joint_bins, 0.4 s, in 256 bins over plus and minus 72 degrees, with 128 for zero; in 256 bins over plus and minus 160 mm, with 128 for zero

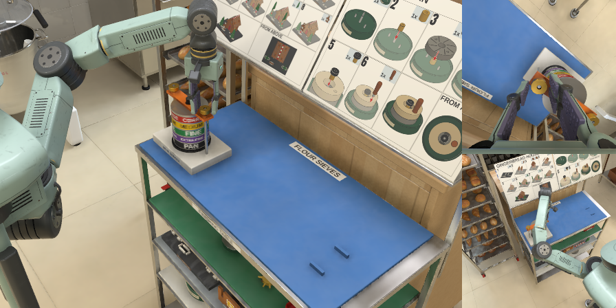R joints -43 116 74 86 64 107 106, 725 -44 197, 0 1 -100, -42 91 1, 37. Torso joints 572. Camera -110 -838 962, 59 50 -63, 65 -76 0

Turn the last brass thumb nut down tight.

127 131 130 128 125 125 44 79 128
